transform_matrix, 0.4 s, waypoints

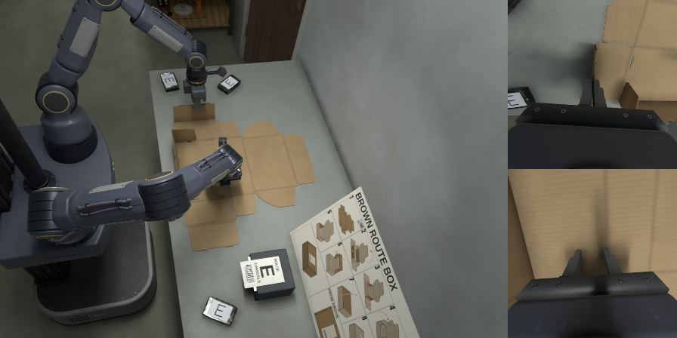R 516 -49 17, 0 26 -97, 100 -1 0, 40. L 481 234 76, 0 -9 -100, -2 -100 9, 2. Base. Camera 341 -722 1177, 21 51 -84, 97 -22 12
right matrix: 0.006 1.000 -0.003 0.516 0.966 -0.005 0.259 -0.049 0.259 -0.004 -0.966 0.017; gripper: 0.040
left matrix: 1.000 -0.015 -0.002 0.481 -0.015 -0.996 -0.087 0.234 0.000 0.087 -0.996 0.076; gripper: 0.002
base: 0.000 0.000 0.000

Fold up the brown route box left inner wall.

right matrix: 0.008 1.000 -0.023 0.512 0.966 -0.001 0.259 -0.049 0.259 -0.024 -0.966 0.004
left matrix: 1.000 -0.014 0.003 0.482 -0.014 -0.999 0.043 0.210 0.003 -0.043 -0.999 0.114; gripper: 0.000
